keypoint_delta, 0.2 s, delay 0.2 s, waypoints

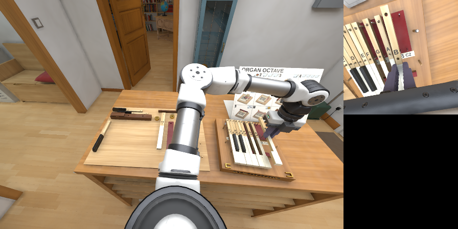R 427 454 320, 0 100 0, 98 0 -18, 11. Base. Camera 1458, 0 71 70, 100 0 0

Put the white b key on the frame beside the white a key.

R505503501510499497488499502 B499500500
